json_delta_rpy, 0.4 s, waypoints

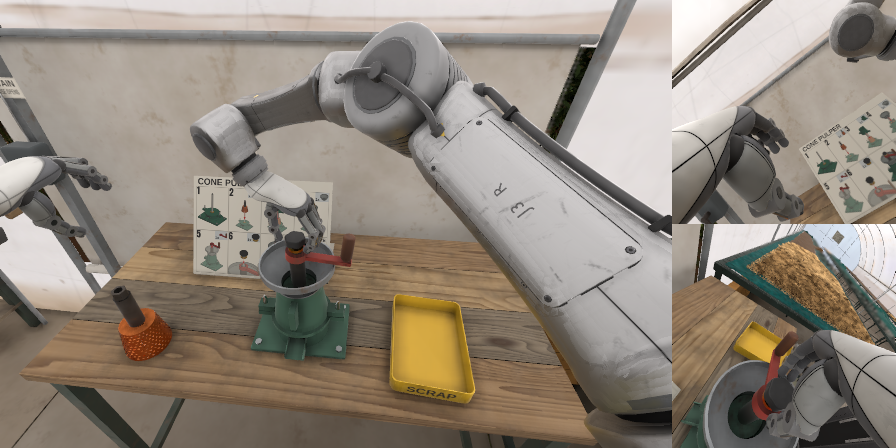R 631 -1 1158, 0 0 -100, -41 -91 0, 53, tips 13 16 134, 24 85 135, 6 86 136, -11 86 131. L 631 337 1262, 54 -15 -83, -80 21 -56, 69, tips 12 -8 134, 25 -94 136, 6 -94 135, -11 -95 131. Base. Head -9 36. Camera 143 -10 1537, 80 -12 -58, -15 -99 0

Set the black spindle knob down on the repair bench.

{"right": {"position": {"x": -0.8, "y": 1.0, "z": -1.7}, "rotation": {"roll": 0.0, "pitch": 0.2, "yaw": -51.4}, "thumb": {"thumb_x": 0.0, "thumb_y": -0.2, "thumb_z": 0.0}, "index": {"index_x": 0.0, "index_y": -0.1, "index_z": 0.0}, "middle": {"middle_x": 0.0, "middle_y": -0.1, "middle_z": 0.0}, "ring": {"ring_x": 0.0, "ring_y": 0.1, "ring_z": 0.0}}, "left": {"position": {"x": -0.2, "y": 0.2, "z": 0.0}, "thumb": {"thumb_x": -0.3, "thumb_y": -0.1, "thumb_z": 0.0}, "index": {"index_x": 0.1, "index_y": -0.2, "index_z": 0.0}, "middle": {"middle_x": 0.0, "middle_y": 0.8, "middle_z": -0.1}, "ring": {"ring_x": -0.1, "ring_y": -0.3, "ring_z": 0.1}}, "base": {"forward": -0.1, "left": -0.1, "turn_left": 0.0}}
